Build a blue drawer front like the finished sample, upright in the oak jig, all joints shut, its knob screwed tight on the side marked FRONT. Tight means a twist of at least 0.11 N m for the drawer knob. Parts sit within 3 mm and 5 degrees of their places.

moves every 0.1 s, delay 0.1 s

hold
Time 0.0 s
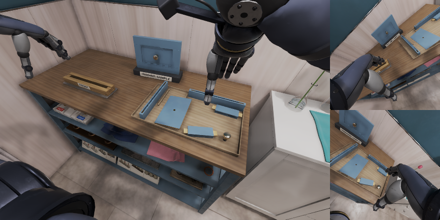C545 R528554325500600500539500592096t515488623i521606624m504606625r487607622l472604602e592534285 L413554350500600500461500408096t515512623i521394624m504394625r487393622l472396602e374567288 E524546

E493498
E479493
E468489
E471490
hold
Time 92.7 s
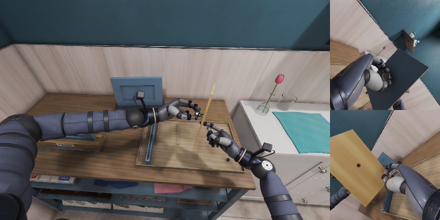C543 R535619336400496505505500600000t533578594i529611621m505540564r490538559l478538555e587630230 L526592346591500460460500409022t514474624i523438625m506436625r490457556l478459551e400580314 E516543

R480492453
R482480456
R484469461
R488460469
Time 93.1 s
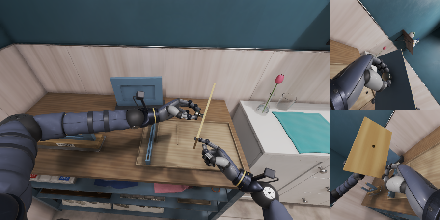C543 R527618318400496505505500600000t533578594i528610621m505540564r490538559l478538555e588630211 L526592346591500460460500409022t514474624i523438625m506436625r490457556l478459551e400580315 E516543

R493454478
R498450490
R502448500
R507450512
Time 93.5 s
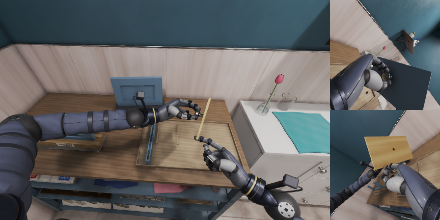C543 R523597306400496505505500600000t533578594i528609621m505540564r490538559l478538555e598624208 L526592346591500460460500409022t514474624i523438625m506436625r490457556l478459551e400580315 E516543

R511454522
R515462532
R517470539
R519482544i500501500
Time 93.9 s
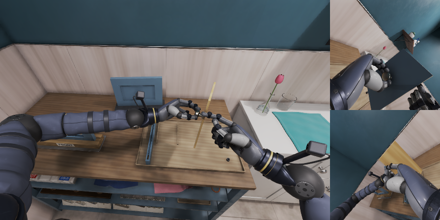C543 R527579312400496504505500600000t533578594i528609621m505540564r490538559l478538555e605621225 L526592346592500460460500408022t514474624i523438625m506436625r490457556l478459551e400580315 E516543

R521494547
R520507547
R519517544
R516529539
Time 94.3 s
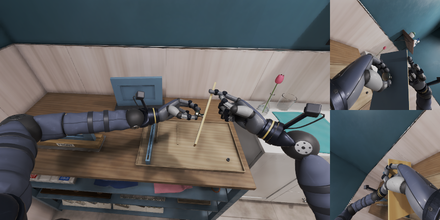C543 R536574335400496504504500600000t533578594i529610621m505540564r490538559l478538555e604618242 L526592346592500460460500408022t514474624i523438625m506436625r490457556l478459551e400580315 E516543

R512538532
R507545522
R504550512
R499552500
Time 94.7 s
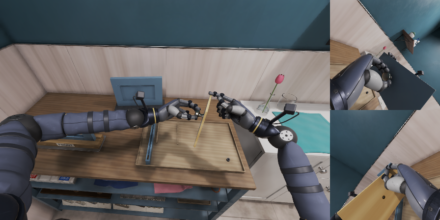C543 R541590349400496504504500600000t533578594i529610621m505540564r490538559l478538555e596621248 L526592346592500460460500408022t514474624i523438625m506436625r490457556l478459551e400580314 E516543

R494549492
R493537488
R494524488
R496513491
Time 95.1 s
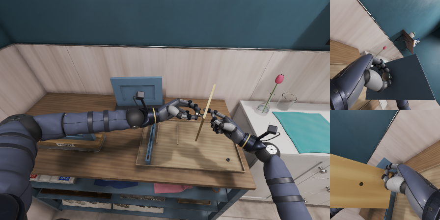C543 R540610347400496504504500600000t533578594i529610621m505540564r490538559l478538555e588628242 L526592346591500460460500409022t514474624i523438625m506436625r490457556l478459551e400580315 E516543

R498506494
R503501497
R510498498
R517497496
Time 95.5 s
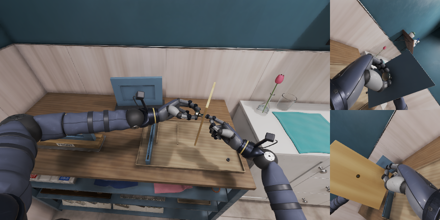C543 R539614344400496505505500600000t533578594i529610621m505540564r490538559l478538555e587629239 L526592346591500460460500409022t514474624i523438625m506436625r490457556l478459551e400580315 E516543

R524499492
R531500487
R534500486
R529499488
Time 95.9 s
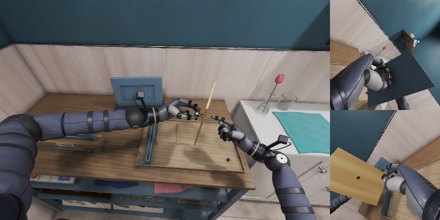C543 R549613341400496505505500600000t533578594i529610621m505540564r490538559l478538555e592628236 L526592346591500460460500409022t513474624i523438625m506436625r490457556l478459551e400580315 E516543

R520500492
R510500496
hold
hold
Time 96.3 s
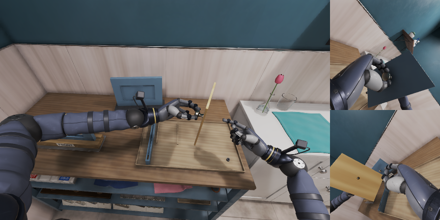C543 R559613338400496505505500600000t533578594i529610621m505540564r490538559l478538555e595626233 L526592346591500460460500409022t513474624i523438625m506436625r490457556l478459551e400580315 E516543

hold
R507497492501502498500 L493503503498497498500
R516495484501504497500 L485506507496493495500
R524493475501506496500 L476508509493489493500
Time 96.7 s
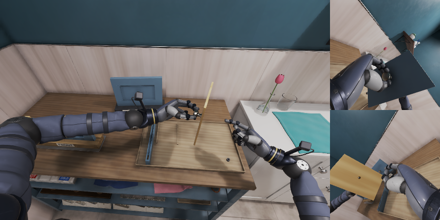C543 R561612335400498507507499600000t533578594i529610621m505540564r490538559l478538555e595626231 L524593347593498463463499407022t513474624i523438625m506436625r490457556l478459551e399582313 E516543

R528491469501507495500 L471508511492487493500
R531491466502507495500 L469508511491486492500
R532491466502507495500e512488460 L469507510490486492500
R533491466501508494500 L469506509489486492500
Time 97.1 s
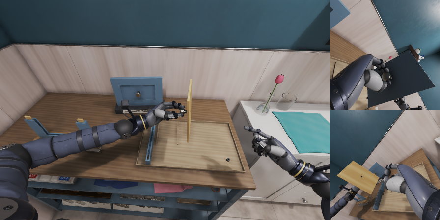C543 R572610325401504516516497599000t533578594i529610621m505540564r490538559l478538555e601624216 L514596352597485479478492403022t513474624i523438625m506436625r490457556l478459551e393595300 E516543

R533491466501508494500 L469503508488486492500
R532490466502507495500 L468501506488487493500
R532490466502507495500 L467500504488487493500t504477493i498514495e520543444
R531491468502507495500 L467498504487487493500e526537448
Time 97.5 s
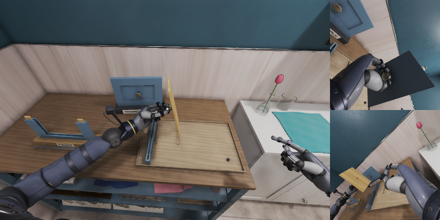C543 R588605309405513529529492596000t533578594i529610621m505540564r490538559l478538555e604618199 L498597357596473505498474403022t513474624i523438625m506436625r490457556l478459551e394613278 E516543

R529493470502506495500 L467497504486487493500e530532454
R523495476501505496500 L468497503486488493500e530526461
R516496483501504498500 L468497502487488493500
R508497492 L468496502487488493500
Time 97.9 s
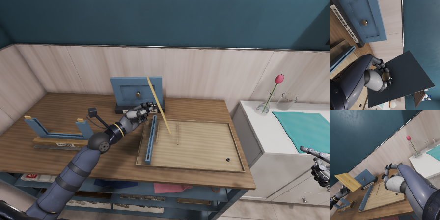C543 R600603298410520538537488592000t533578594i529610621m505540564r490538559l478538555e602614187 L482596359590468529512455412022t513474624i523438625m506436625r490457556l478459551e405626258 E516543

L468496503486488493500
L467496502486488493500
L467496501487488493500
L467495501487488493500
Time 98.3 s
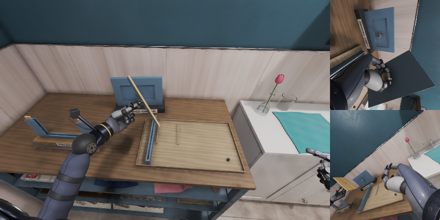C543 R601602296410519539538487592000t533578594i529610621m505540564r490538559l478538555e601614185 L467595360580468551522436426022t514474624i523438625m506436625r490457556l478459551e415632249 E516543

R500500499 L467495500487488493500
L466495500487488493500
L466495501487488493500e502501507
L465494501487488493500
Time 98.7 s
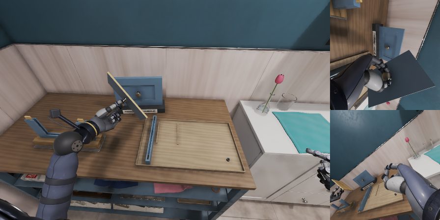C543 R601602296410519539537487592000t533578594i529610621m505540564r490538559l478538555e601614185 L452594361565473571526421445022t514474624i523438625m506436625r490457556l478459551e421634247 E516543

L464495500487488493500
L464496499487489493500
L463496498487489493500
L461497498487489493500
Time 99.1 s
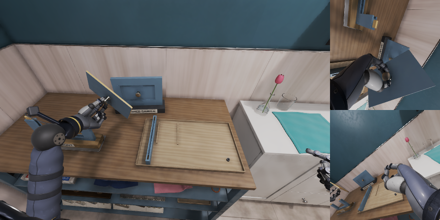C543 R601602296410519539537488592000t533578594i529610621m505540564r490538559l478538555e601614185 L435593361550483585525409467022t514474624i523438625m506436625r490457556l478459551e419633253 E516543

L458498498486489493500
L456499497486489493500e492494523
L455500495486489492500e493494522
L454502494486490492500
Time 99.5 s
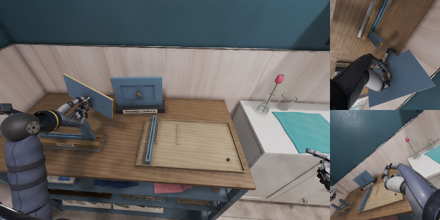C543 R601602296410519539537487592000t533578594i529610621m505540564r490538559l478538555e601614185 L416593360533497594518402490022t514474624i523438625m506436625r490457556l478459551e414631261 E516543

L452502494486490492500
L450502493487490492500e472484508
L449503492487491492500e470481505
L448504492486491492500e473480507
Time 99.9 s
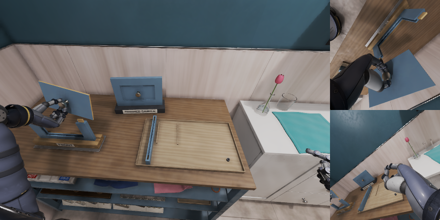C543 R601602296410519539537488592000t533578594i529610621m505540564r490538559l478538555e601614185 L394595357520513597506401512022t514474624i523438625m506436625r490457556l478459551e405625267 E516543

L450504494486490492500e476480509
L458507499488491493500
L467510505491493494500
L483513512495496497500
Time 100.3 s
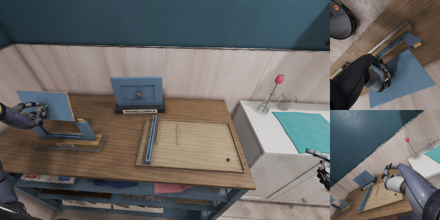C543 R601602296410519539537487592000t533578594i529610621m505540564r490538559l478538555e601614185 L374598355510530595491405531022t514474624i523438625m506436625r490457556l478459551e395617270 E516543

L497513516
L502509511
hold
hold
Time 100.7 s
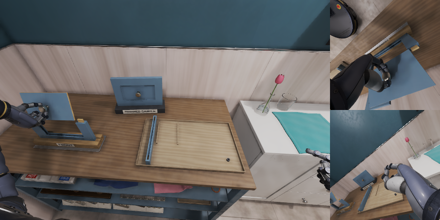C543 R601602296410519539537488592000t533578594i529610621m505540564r490538559l478538555e601614185 L371603360509533594489406533022t514474624i523438625m506436625r490457556l478459551e394615272 E516543

hold
hold
hold
L502502503501499501500
L504504505501499502500
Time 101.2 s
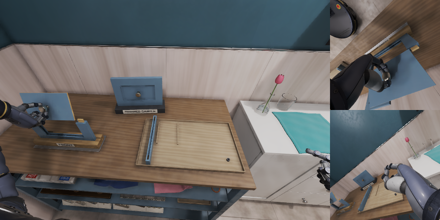C543 R601602296410519539537488592000t533578594i529610621m505540564r490538559l478538555e601614185 L371603360508533594489406533022t514474624i523438625m506436625r490457556l478459551e394615272 E516543

L503505504501499501500
L501504502
L500503500
L500503500
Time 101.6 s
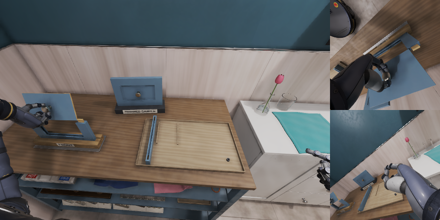C543 R601602296410519539537488592000t533578594i529610621m505540564r490538559l478538555e601614185 L372605362507532595490406532022t514474624i523438625m506436625r490457556l478459551e395617272 E516543

L500502502
L500501502501500500500
L499502498506500500500
L498504492511500499500
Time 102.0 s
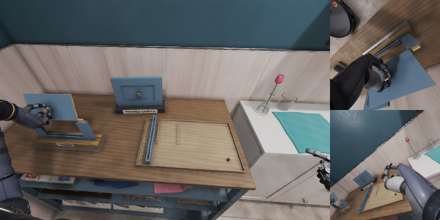C543 R601602296410519539537487592000t533578594i529610621m505540564r490538559l478538555e601614185 L372606362507531595490406532022t514474624i523438625m506436625r490457556l478459551e396617272 E516543

L497504490511499499500
L496503491508499500500
L497503495505500501500
L499503497503500502500
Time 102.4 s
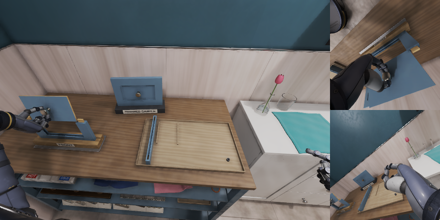C543 R601602296410519539537487592000t533578594i529610621m505540564r490538559l478538555e601614186 L371607359506517598489402518022t514474624i523438625m506436625r490457556l478459551e402623267 E516543

L501502499503500501500
L501502501503500501500
hold
L501502501502500500500e502502496
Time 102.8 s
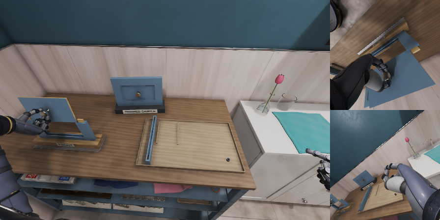C543 R601602296410519539537487592000t533578594i529610621m505540564r490538559l478538555e601614185 L370609359506513599491401513022t514474624i523438625m506436625r490457556l478459551e404625265 E516543

L501504499506500500500e508506492
L501505496508500501500
L502505493509499501500
L503506492509499500500
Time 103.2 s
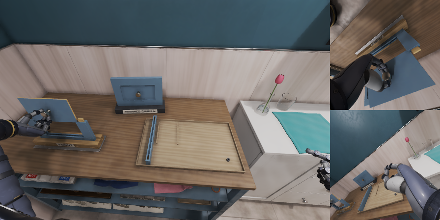C543 R601602296410519539537488592000t533578594i529610621m505540564r490538559l478538555e601614185 L371610358506506600492401506022t514474624i523438625m506436625r490457556l478459551e408627262 E516543

L503504495506500500500
hold
hold
hold
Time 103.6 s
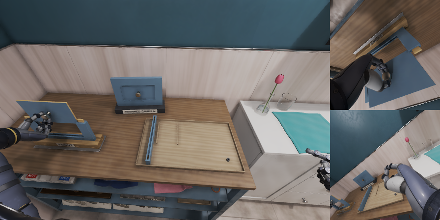C543 R601602296410519539537487592000t533578594i529610621m505540564r490538559l478538555e601614186 L372611356505497600492400498022t514474624i523438625m506436625r490457556l478459551e413630259 E516543

hold
L500507500
L500516500
L500524500
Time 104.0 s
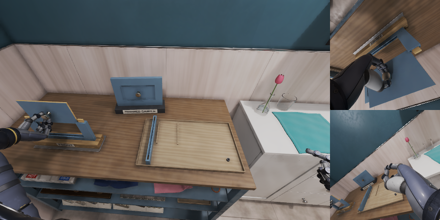C543 R601602296410519539537487592000t533578594i529610621m505540564r490538559l478538555e601614185 L372612357505497600492400498022t514474624i523438625m506436625r490457556l478459551e414630259 E516543

L500528500
L500531499
L500531499
L501528500
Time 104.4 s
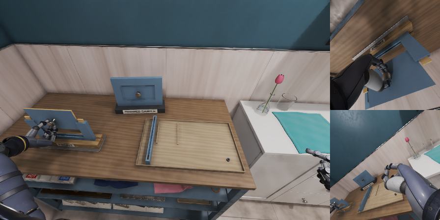C543 R601602296410519539537488592000t533578594i529610621m505540564r490538559l478538555e601614185 L372624356505497600492400498022t514474624i523438625m506436625r490457556l478459551e419633256 E516543

L501524500
L500517500
L500511500
L500508500
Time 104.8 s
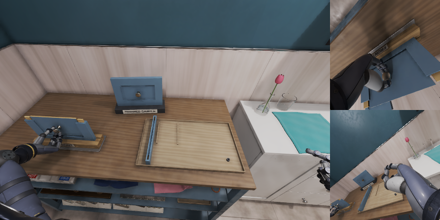C543 R601602296410519539537488592000t533578594i529610621m505540564r490538559l478538555e601614185 L372635357505497600492400498022t514474624i523438625m506436625r490457556l478459551e422634254 E516543

L500508500
hold
hold
hold
